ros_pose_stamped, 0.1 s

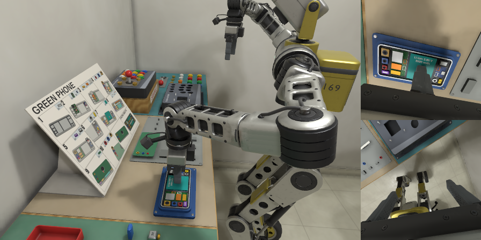R 299 -165 272, 0 0 -100, 0 -100 0, 110. L 309 418 29, 0 0 -100, 30 -95 0, 0. Base. Camera 118 894 496, 32 -82 -47, -93 -37 2
right_pose: {position: {x: 0.2990, y: -0.1653, z: 0.2715}, orientation: {x: -1.000, y: 0.000, z: 0.000, w: 0.000}}
right_gripper: {position: 0.1100}
left_pose: {position: {x: 0.3089, y: 0.4177, z: 0.0290}, orientation: {x: -0.989, y: -0.151, z: -0.001, w: 0.000}}
left_gripper: {position: 0.0000}
base: {forward: 0.0000, left: 0.0000, turn_left: 0.000}

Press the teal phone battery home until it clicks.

left_pose: {position: {x: 0.3089, y: 0.4177, z: 0.0250}, orientation: {x: -0.989, y: -0.151, z: 0.000, w: 0.001}}
left_gripper: {position: 0.0002}
base: {forward: -0.0001, left: 0.0000, turn_left: 0.000}
